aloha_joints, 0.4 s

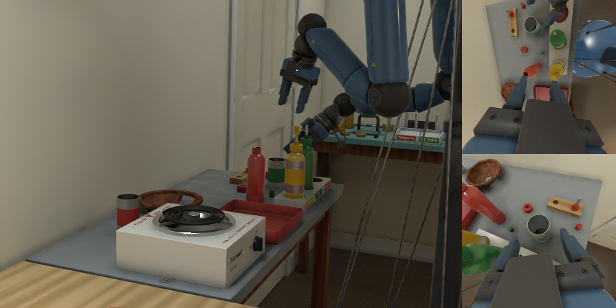R joints -13 -16 97 33 -44 -48, 436 -48 114, 53 51 -68, 70 -71 1, 85. L joints -19 -18 142 0 -106 -70, 342 124 291, 30 -10 -95, -95 -3 -30, 49. Torso joints 845. Base. Camera -582 1660 521, 58 -79 -21, -80 -60 2
[-0.340, -0.311, 2.486, -0.007, -1.850, -1.220, 0.52, -0.225, -0.277, 1.700, 0.579, -0.769, -0.842, 0.90, 0.845, 0.000, 0.000, 0.000]

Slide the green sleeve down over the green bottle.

[-0.340, -0.310, 2.485, -0.007, -1.850, -1.220, 0.52, -0.263, -0.221, 1.593, 0.575, -0.700, -0.826, 0.90, 0.845, 0.000, 0.000, 0.000]
